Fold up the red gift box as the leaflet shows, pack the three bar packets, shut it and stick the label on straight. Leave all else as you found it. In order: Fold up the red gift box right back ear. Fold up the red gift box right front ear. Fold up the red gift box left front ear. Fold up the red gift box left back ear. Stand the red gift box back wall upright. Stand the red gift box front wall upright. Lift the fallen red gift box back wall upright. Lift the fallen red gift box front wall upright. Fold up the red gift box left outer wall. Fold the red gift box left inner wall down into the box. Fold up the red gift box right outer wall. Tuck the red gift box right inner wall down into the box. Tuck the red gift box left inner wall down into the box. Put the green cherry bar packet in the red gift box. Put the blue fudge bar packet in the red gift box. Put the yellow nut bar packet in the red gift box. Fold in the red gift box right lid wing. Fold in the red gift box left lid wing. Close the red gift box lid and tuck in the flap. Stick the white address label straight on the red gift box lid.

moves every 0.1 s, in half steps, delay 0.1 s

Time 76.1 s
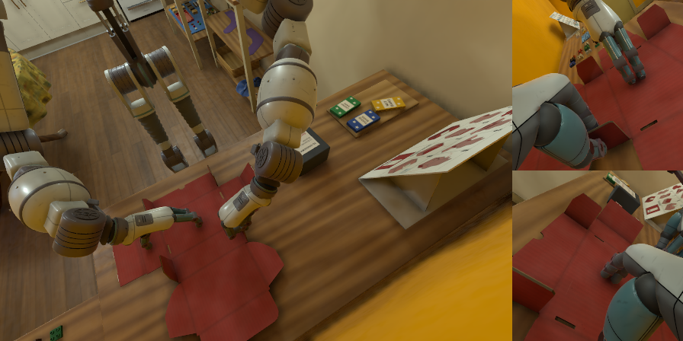C558 R418667304505600495589498545119t518478647i530637649m506637647e304618355 L472659303497599486583510555000t520450653i525432655m509446590e512581428

L483486533500500500500m500500496
L479490533498500498500m500500496
L477498536494500491500t505483494m500500496
L476504538491498486500
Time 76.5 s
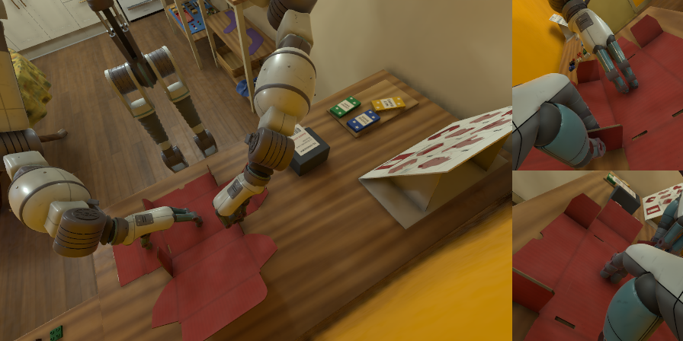C558 R419667304505600495589498545119t518478647i530637649m506638647e304617355 L469656309499599484583510555000t519449652i525432655m509446585e516579434

L474510539488498482500t506484494m500500496
L476514538488500482500
L477520534488500484500e513496530
L480522529491500486500t507484494m500499498
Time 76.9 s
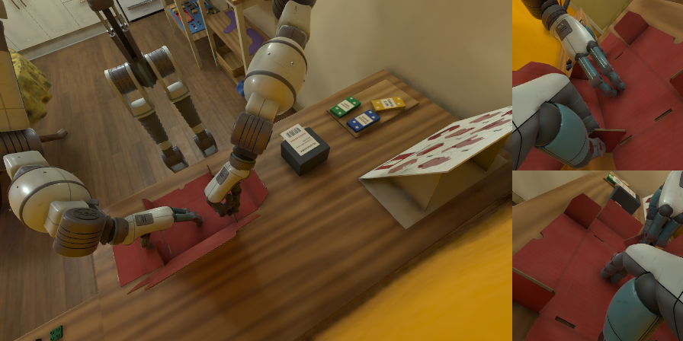C558 R418667304505600495589498545119t518478647i530637649m506638647e304617355 L465656316512596475583504555000t519449652i524432655m509446580e520577442

L483524524493500487500
L486524521493500489500
L492524512496500493500
L495524505
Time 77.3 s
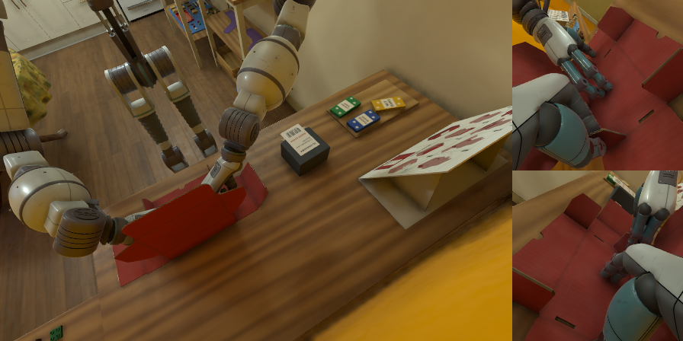C558 R418667304505600495589498545119t518478647i530637649m506638647e304617355 L462659320520593469583501556000t520449652i524432655m509445579e521578447

L498522500502502500500
hold
hold
R498518502 L500522500
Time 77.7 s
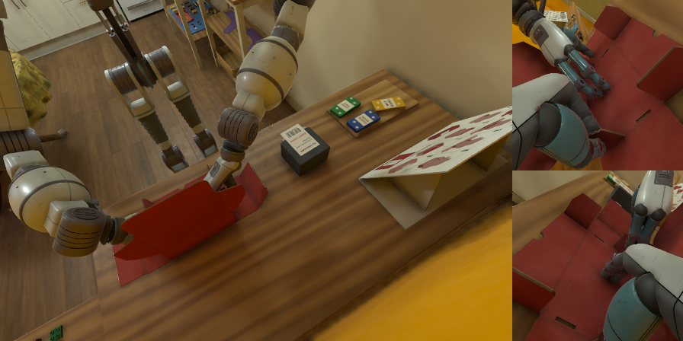C558 R418667304505600495589498545119t518478647i530637649m506638647e304617355 L462660320521592468584501555000t519449652i525432655m509445579e521579447

R498496502t504506502i500498501m500501501e500502502 L500524500
R500470500t504500500i500502499m501503500 L500522500
R502444500t501494497i500506497m501504499 Lt508483494
R500422498t501493497
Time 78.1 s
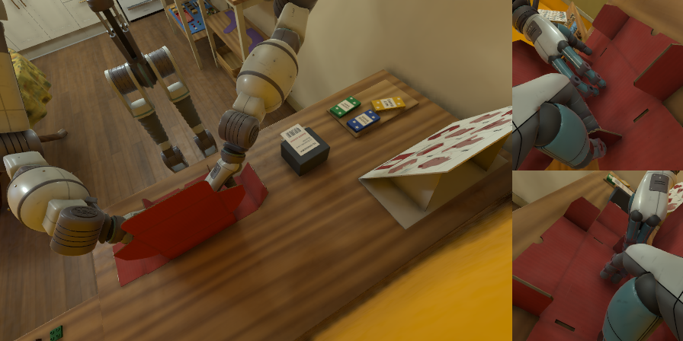C558 R418663304503600495589499545119t521481648i529637649m506640648e304618355 L462662320520593468584501555000t520450653i525433655m509445579e521580447

R495424505
R482428518504500499500
R464440539508500498500t500499500
R440458561509500496500
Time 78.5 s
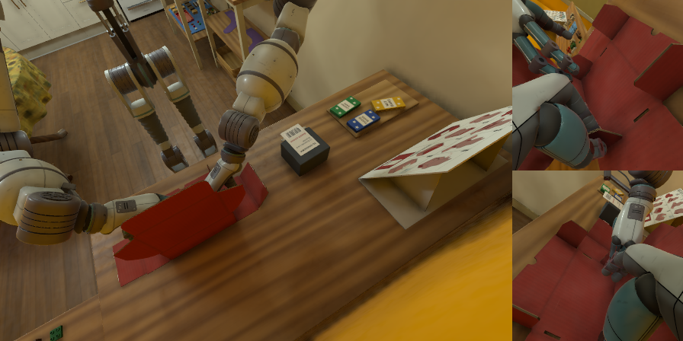C558 R416646306504600495589499545119t522475645i529641646m506642647e301614351 L462661320520593468584500555000t520450653i525433655m509445579e521579447

R424470574511500493500
R418480582513500493500e404502558
R423482579513500493500e413500558
R450492552
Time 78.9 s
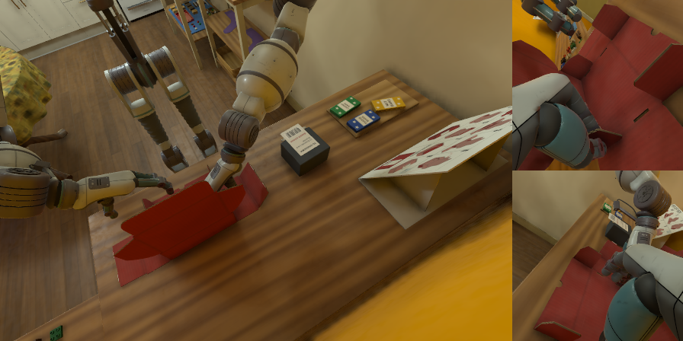C558 R402639321508600501589492544119t521475645i529641646m506642647e285613358 L462661320520593468584500555000t520450653i525433655m509445579e521579447

hold
R498506502
hold
hold
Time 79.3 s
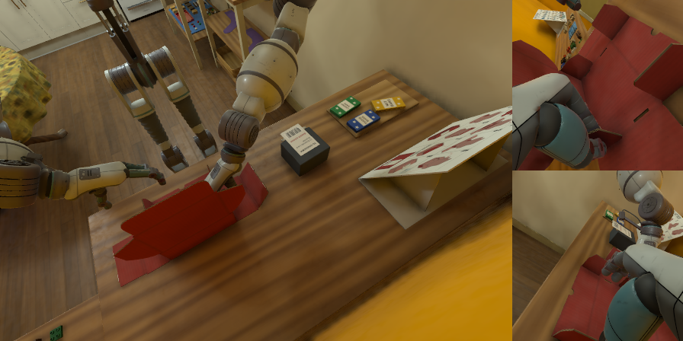C558 R397638326510599504589490544119t521475645i529641646m506642647e278613363 L462661320520593468584500555000t520450653i525433655m509445579e521580447

hold
hold
R498506502
R499506504 Lt508482494i503516494m500499500
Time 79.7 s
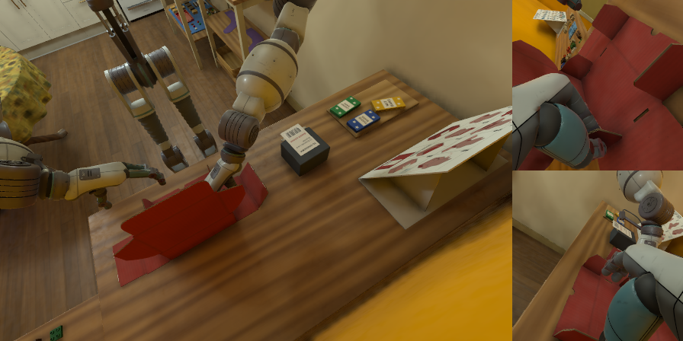C558 R397638326509599504589490544119t521475645i529641646m506642647e278613363 L462661320520593468584500555000t520450653i525433655m509445579e521580447

hold
hold
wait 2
Rt500501501i499498502m500489502
Rt500505503i496495504m500460498
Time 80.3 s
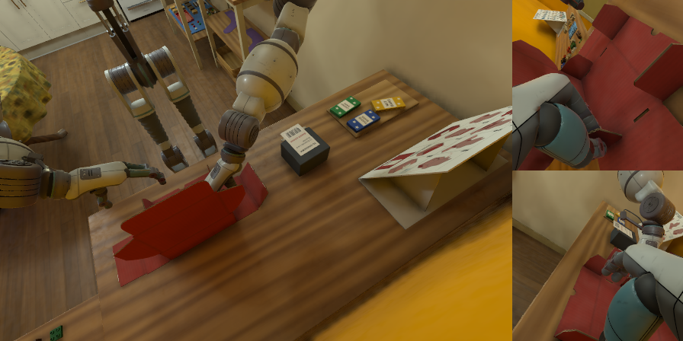C558 R397638326509599504589490544119t521475645i529641646m506642647e277613364 L462661320520593468584500555000t521450653i525433655m509444579e521580447

Rt500509505i493491505m501428475
Rt500511506i493490505m502430451
Rt500509504i496493503m503458454
Rt500504502 Lt509482493
